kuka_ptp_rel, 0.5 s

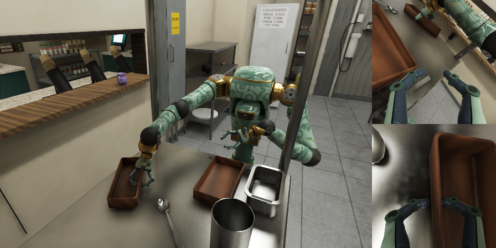R joints 77 23 -61 37 -120 62 -113, 625 -226 15, 50 4 -86, 49 -84 25, 9, tips 0 -11 84, 0 9 85. L joints 23 30 -37 140 -140 59 -49, 327 -31 86, 49 -80 -34, -61 -60 52, 26, tips 0 19 96, 0 -18 96. Torso joints 459. Camera 1071 159 525, -81 -39 -43, -44 90 1

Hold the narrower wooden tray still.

R: GRIP(0.0)
R: SET_thumb({thumb_x 0.0, thumb_y 7.0, thumb_z -2.7})
R: SET_index({index_x 0.0, index_y -5.5, index_z -3.6})
L: GRIP(25.9)
